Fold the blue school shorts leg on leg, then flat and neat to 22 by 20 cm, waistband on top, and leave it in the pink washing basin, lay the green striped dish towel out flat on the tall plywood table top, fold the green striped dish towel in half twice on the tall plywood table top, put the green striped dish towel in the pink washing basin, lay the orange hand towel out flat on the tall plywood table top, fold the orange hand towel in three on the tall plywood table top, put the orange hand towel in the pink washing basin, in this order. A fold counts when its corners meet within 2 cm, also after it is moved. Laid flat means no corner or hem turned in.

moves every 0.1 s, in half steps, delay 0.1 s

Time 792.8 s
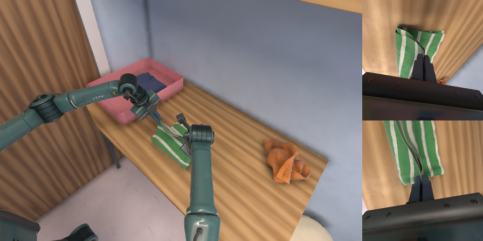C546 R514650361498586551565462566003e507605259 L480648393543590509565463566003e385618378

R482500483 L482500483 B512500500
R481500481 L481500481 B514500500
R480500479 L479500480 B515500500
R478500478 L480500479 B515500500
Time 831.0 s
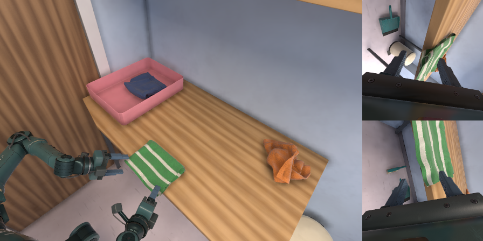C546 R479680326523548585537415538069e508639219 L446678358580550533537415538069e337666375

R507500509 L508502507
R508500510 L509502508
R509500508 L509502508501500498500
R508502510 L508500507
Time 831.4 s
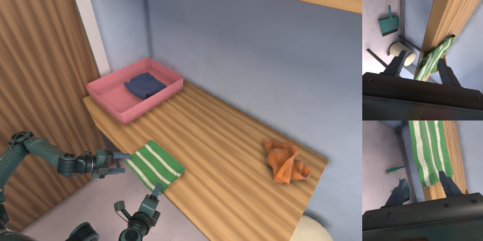C546 R481680328523548585537415538069e508639219 L448678360580550533537415538069e338667375

R507502509 L508500507
R507500509 L509500508
R509500508 L509502508
R509500508 L509502508
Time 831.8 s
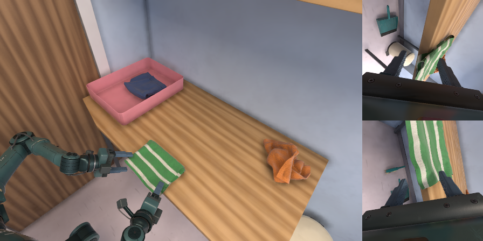C546 R483680330523548585537415538069e508639220 L449679361580549533537415538069e339667375

R507500509 L509502508
R507500509501498503500 L508500507
R507500509501498503497 L506500506500500500497
R506500506500500500500 L506500506500500500497
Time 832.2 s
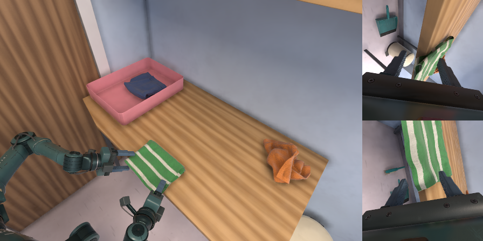C546 R484680332522548585537415538068e508639220 L451679363580550533537415538069e340667376

R504500505 L506500506
R504500505 L504500505
R503500502500500500495 L502498504500500500495
R502498501 L503496502
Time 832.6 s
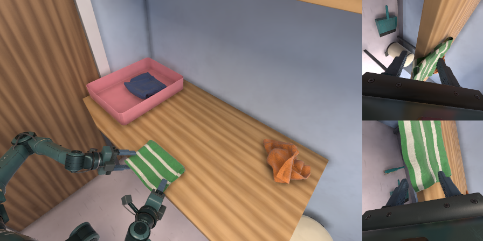C546 R485680333522548585537415538061e508639221 L452679364580550533537415538061e340667376

R502494501500500500492 L502492501500500500493
R500490500 L500490500
R498488499500500500493 L500490500500500500492
R498490499e498486499 L498490499
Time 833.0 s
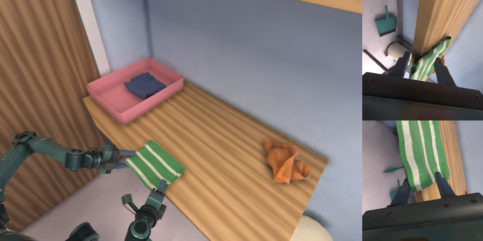C546 R485679333522548585537415538046e508638221 L452677364580550533537415538046e341667376

R498490499 L497490498
R497492498500500500484 L496490495500500500484
R496494495 L495492492
R496494495500500500484 L494494494500500500485
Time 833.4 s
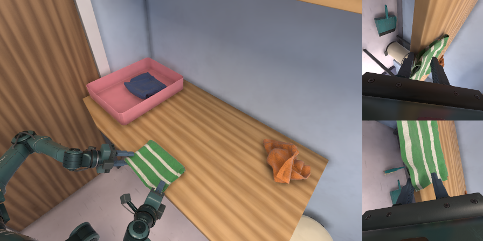C546 R484677332522548585537416538031e508636221 L451675363580550533537415538030e341666376

R496492495 L495496497
L497498498
hold
hold
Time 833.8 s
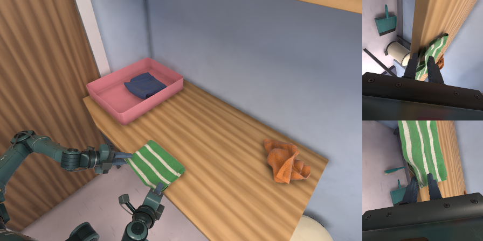C546 R484676331522548585537415538022e508636220 L451674363580550533537415538022e341666376

R499502497500500500497 L500502500500500500496
L498502499500500500493
R498504499500500500496 L499504497
R498504499500500500492 L499504497500500500495
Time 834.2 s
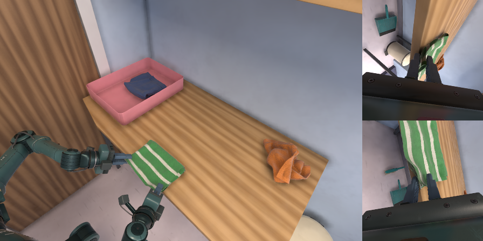C546 R484676331522548585537415538015e508636220 L450675362580550533537415538015e340666376

hold
R501502498500500500497 L498502499500502500497
hold
R498504499500500500497 L498502499500500500497
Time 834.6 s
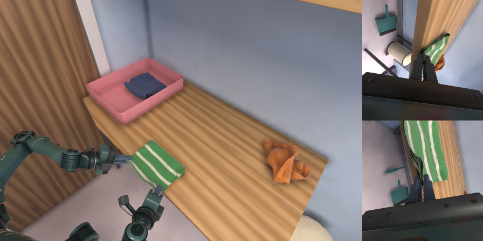C546 R483677331522548585537415538006e508637220 L450675362580550533537415537005e340666376

L498502499
R498502499 L498504499
R499502497 L498504499
R499504497 L498504499
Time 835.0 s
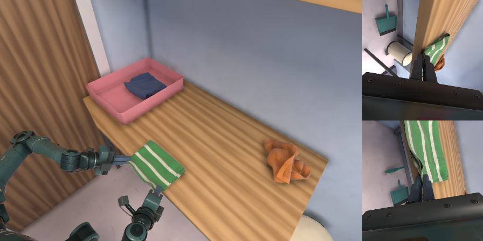C546 R483677331522548585537415538005e508637220 L450676362580549533537415538004e340666376

hold
R498502499500500500500
hold
R500502500
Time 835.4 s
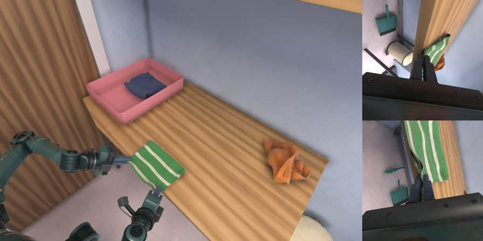C546 R483677330522547585537415538005e508637220 L450676362580549533537415537004e340667376

hold
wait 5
R501492503496502502500 L502490504496500502500
R504482505492502505500 L503480507493498508500
R508470510489502507500 L507468509491498511500
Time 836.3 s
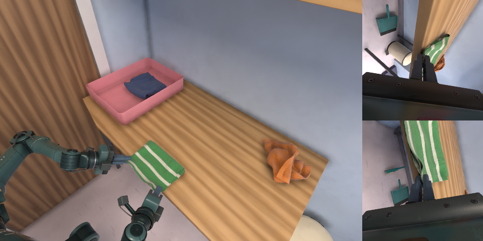C546 R483676331522550584539417540005e508635220 L450674363579552532539417540004e341665376

R510462511488502509500 L510460511490496513500e532466510
R511458513487504511500 L512458514490496513500e538462507
R512460514487504511500 L514460515492496514500e535466507
R516462516488502509500 L516460516492496514500
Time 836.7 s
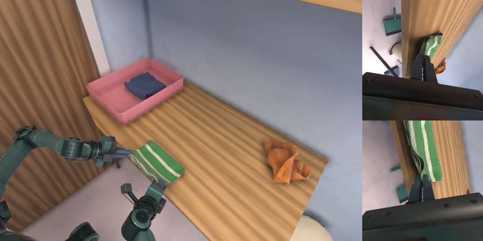C546 R486668334520559578546424546005e506626222 L452666365573562530545424546004e348658378

R516462516488502509500e486464515 L518462517492496514500
R514466515489502507500 L516468516494496510500
R509476512492502505500 L512478512496498507500
R506488506496502502500 L506488506496498502500
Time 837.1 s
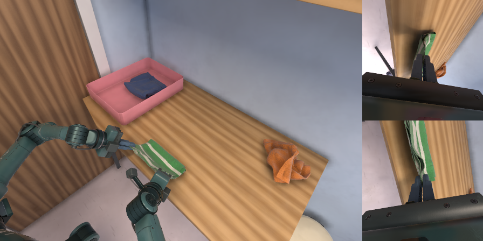C546 R489661337517566573550430551005e503621225 L456659368567568529550430551004e355653378

L502496501
L500500500500500500500
L500500500
hold
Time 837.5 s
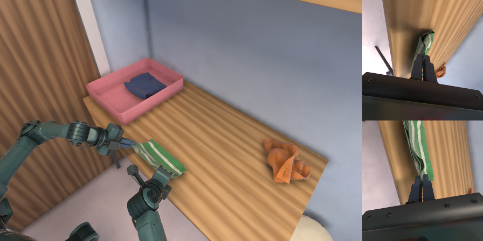C546 R489660337517566573551430551005e503620226 L456658368567569528550430552004e356653378

hold
R500496500e500492500 L500494500e500492500
R500486500e500484500 L500486500499500502500e500482500
R500474500e500472500 L500474500e500472500
